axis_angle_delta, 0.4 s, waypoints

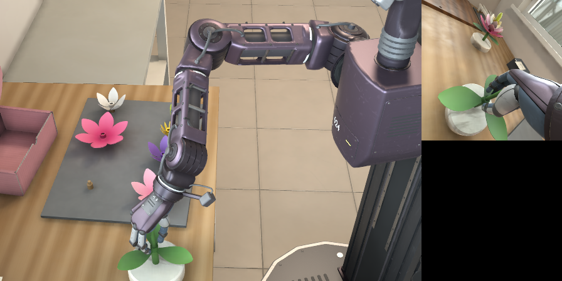R 552 99 97, 0 0 -100, 92 40 0, 21, tips 12 23 105, 20 57 105, 5 56 105, -8 35 52, -18 34 47. Base. Camera 592 783 1003, -17 -71 -68, -97 22 0

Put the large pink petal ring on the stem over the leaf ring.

position: 0.2 -1.0 9.0; rotation: 0.16 -0.28 -0.95 0.3; gripper: 2.0; thumb: 0.0 0.0 0.0; index: 0.0 -0.1 0.0; middle: 0.0 0.0 0.0; ring: 0.0 0.0 0.2; little: 0.0 0.0 0.1
base: 0.0 0.0 0.0
